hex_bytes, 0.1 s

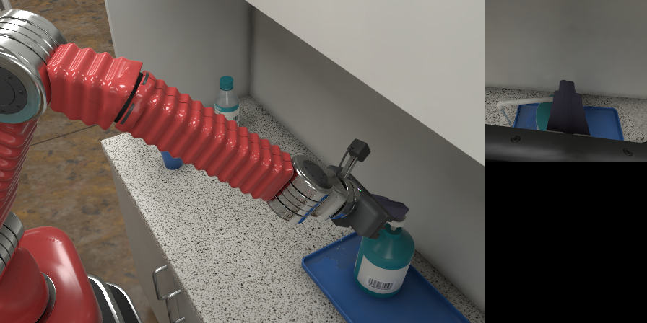R 285 639 587, 74 56 37, 44 0 -90, 0. Camera 857, 0 66 75, 100 0 0

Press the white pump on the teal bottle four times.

7DE805810800800800FFF
